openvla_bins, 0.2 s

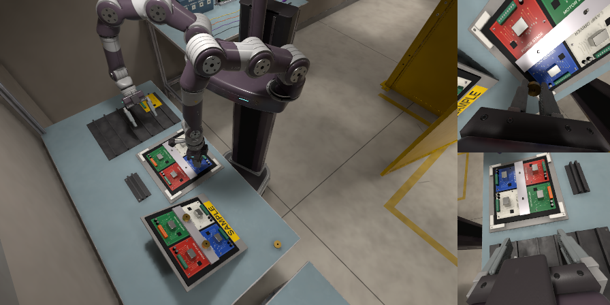R -392 -157 1155, 39 84 37, -78 51 -37, 94. L -130 38 1052, -1 57 82, 19 -81 56, 25. Base. Camera 1835, 1 -56 -83

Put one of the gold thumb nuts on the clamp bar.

128 128 128 128 128 128 255 96 109 143 127 127 127 41 128 128 128
